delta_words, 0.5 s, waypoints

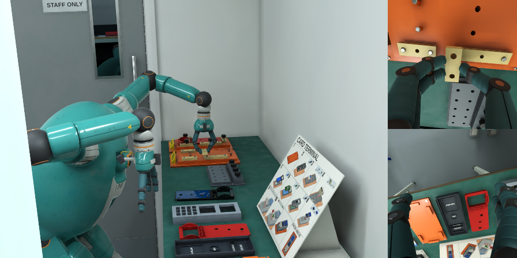R -157 549 1334, 0 100 1, 12 -1 99, 126, tips 0 -75 146, 12 74 147, -12 74 147. L 24 649 2112, -2 100 0, 99 2 10, 19, tips 0 19 145, 12 -17 146, -12 -17 146. Base. Camera 720, -1 25 97, 100 4 0

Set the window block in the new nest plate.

R right 0 L left 64 down 3 away 64 cw 1 tipleft 1 close 15t500484494i500512495m500511496 B500500500
